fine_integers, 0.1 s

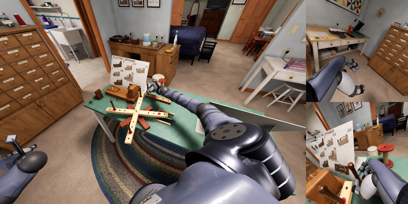R 722 -421 100, 63 52 -58, 64 -77 0, 2, tips 18 34 106, 19 57 108, 6 44 64, -10 41 58, -22 41 52. L 618 339 159, 82 0 -57, 0 -100 0, 49, tips 15 -15 124, 24 -78 126, 6 -78 125, -10 -40 66, -21 -39 59. Base. Head -36 45. Camera 117 -48 661, 57 -41 -71, -59 -81 0
72239,-42145,9976,-23907,-8647,-12432,159,1775,3404,10598,1878,5702,10770,626,4423,6442,-979,4144,5777,-2175,4083,5227,61786,33879,15855,-27819,-37,-14561,4852,1498,-1470,12432,2364,-7845,12579,593,-7799,12536,-976,-4036,6558,-2146,-3891,5919,0,0,0,-6273,7858

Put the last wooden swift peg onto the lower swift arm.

68028,-39248,11298,-23887,-8658,-12439,0,1774,3666,10438,1948,5296,10554,627,4467,6419,-984,4185,5732,-2146,4084,5217,61718,33878,15908,-27814,-39,-14569,4840,1497,-1425,12424,2369,-7860,12580,590,-7804,12533,-982,-4041,6546,-2096,-3923,5930,2,-1,1,-6252,7860
